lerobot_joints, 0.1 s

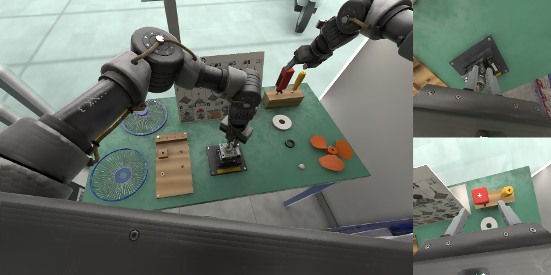R joints 97 26 -106 53 -55 5 107, 776 -295 260, 45 12 -88, 26 -97 0, 70. L joints 88 -12 -115 76 -66 5 149, 478 -59 100, -1 0 -100, -51 -86 0, 18. Torso joints 816. Camera 119 7 698, 53 6 -85, 11 -99 0
{"right_j1.pos": 96.6, "right_j2.pos": 25.7, "right_j3.pos": -106.3, "right_j4.pos": 53.4, "right_j5.pos": -55.4, "right_j6.pos": 5.4, "right_j7.pos": 107.1, "right_grip.pos": 63, "left_j1.pos": 88.3, "left_j2.pos": -12.3, "left_j3.pos": -114.8, "left_j4.pos": 75.9, "left_j5.pos": -65.9, "left_j6.pos": 4.6, "left_j7.pos": 149.1, "left_grip.pos": 16, "t1.pos": 816.3}

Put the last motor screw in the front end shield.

{"right_j1.pos": 96.7, "right_j2.pos": 25.8, "right_j3.pos": -106.2, "right_j4.pos": 53.5, "right_j5.pos": -55.5, "right_j6.pos": 5.4, "right_j7.pos": 107.1, "right_grip.pos": 63, "left_j1.pos": 90.2, "left_j2.pos": -11.9, "left_j3.pos": -113.6, "left_j4.pos": 77.7, "left_j5.pos": -67.0, "left_j6.pos": 5.5, "left_j7.pos": 150.2, "left_grip.pos": 16, "t1.pos": 814.5}
